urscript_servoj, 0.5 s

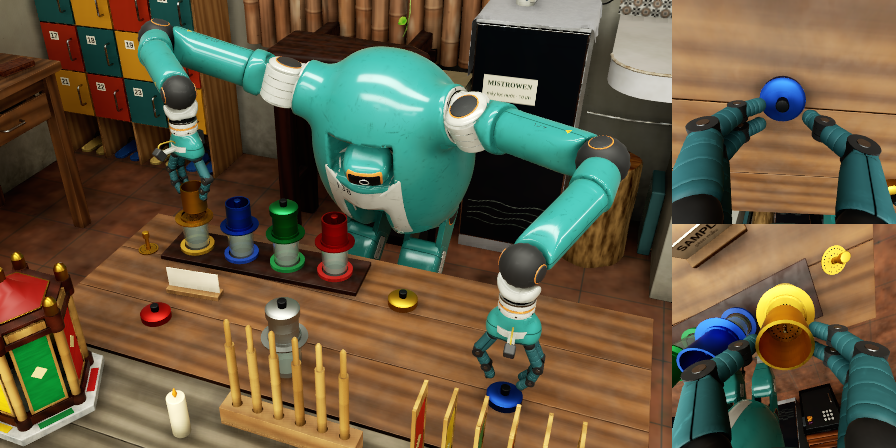R joints 124 104 -90 132 106 -84 155, 374 -311 924, 0 0 -100, -20 -98 0, 48, tips 0 -33 145, 12 33 146, -12 32 146. L joints 88 92 -71 88 -82 77 -65, 515 470 821, 1 1 -100, 13 -99 0, 38, tips 0 28 146, 12 -27 146, -12 -27 147. Torso joints 385. Base. Camera 1443 648 1723, -74 -41 -54, -47 88 -2
servoj([2.1625, 1.8198, -1.5652, 2.3113, 1.8441, -1.4615, 2.7054]) # right
rq_move(157) # right
set_thumb([0.000, -0.033, 0.145]) # right
set_index([0.012, 0.033, 0.146]) # right
set_middle([-0.012, 0.032, 0.146]) # right
servoj([1.5379, 1.6100, -1.2437, 1.5363, -1.4330, 1.3423, -1.1359]) # left
rq_move(178) # left
set_thumb([0.000, 0.028, 0.146]) # left
set_index([0.012, -0.027, 0.146]) # left
set_middle([-0.012, -0.027, 0.147]) # left
set_torso([0.385])
set_base([0.000, 0.000, 0.0000])

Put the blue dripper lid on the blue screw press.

servoj([2.1425, 1.8047, -1.5744, 2.2922, 1.8266, -1.4469, 2.6945]) # right
rq_move(187) # right
set_thumb([0.000, -0.019, 0.142]) # right
set_index([0.012, 0.022, 0.144]) # right
set_middle([-0.012, 0.022, 0.144]) # right
servoj([1.5249, 1.6003, -1.2448, 1.5255, -1.4258, 1.3291, -1.1457]) # left
rq_move(202) # left
set_thumb([0.000, 0.022, 0.146]) # left
set_index([0.012, -0.022, 0.146]) # left
set_middle([-0.012, -0.022, 0.147]) # left
set_base([0.000, 0.000, -0.0001])
